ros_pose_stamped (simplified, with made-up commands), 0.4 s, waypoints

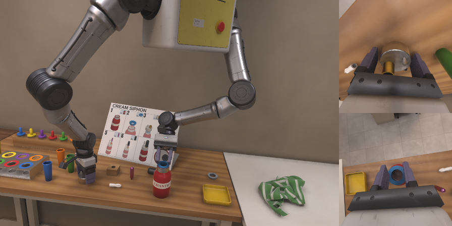R -20 90 164, -51 50 -70, 70 71 0, 36. L 249 310 23, 0 1 -100, 100 7 0, 78. Base. Camera -625 607 606, 72 -63 -29, -64 -77 7
right_pose: {position: {x: -0.0195, y: 0.0902, z: 0.1637}, orientation: {x: -0.350, y: -0.853, z: -0.147, w: 0.357}}
right_gripper: {position: 0.0356}
left_pose: {position: {x: 0.2487, y: 0.3104, z: 0.0229}, orientation: {x: -0.682, y: -0.732, z: 0.000, w: 0.003}}
left_gripper: {position: 0.0780}
base: {forward: 0.0000, left: 0.0000, turn_left: 0.000}

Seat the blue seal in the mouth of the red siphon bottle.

right_pose: {position: {x: -0.0207, y: 0.0909, z: 0.1557}, orientation: {x: -0.351, y: -0.854, z: -0.146, w: 0.355}}
left_pose: {position: {x: 0.2489, y: 0.3100, z: 0.0228}, orientation: {x: -0.682, y: -0.732, z: 0.000, w: 0.003}}
